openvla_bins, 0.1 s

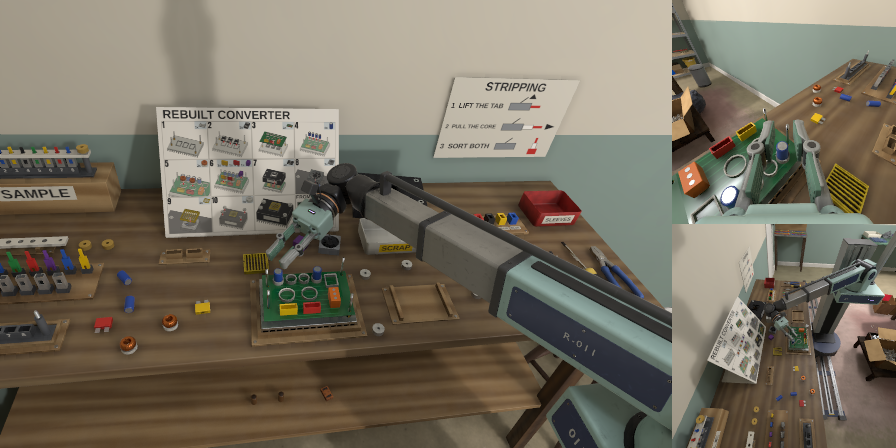R -113 64 903, -59 68 -44, -81 -45 39, 24. Base. Camera 753, 9 -76 -64

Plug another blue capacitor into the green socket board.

115 127 126 149 127 129 63 128 128 128
